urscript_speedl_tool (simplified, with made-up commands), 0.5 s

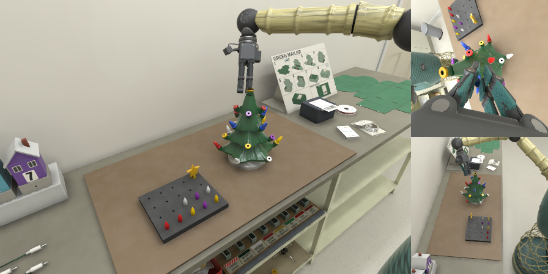R 123 337 834, -10 87 -49, 8 49 87, 11. Base. Camera 1466, -3 54 84, 100 5 0

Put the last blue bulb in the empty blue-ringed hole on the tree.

speedl(in_tool([-0.008, 0.002, 0.007, 0.00, 0.00, 0.00]), a=5)
rq_move(255)
set_base([0.000, 0.000, 0.000])
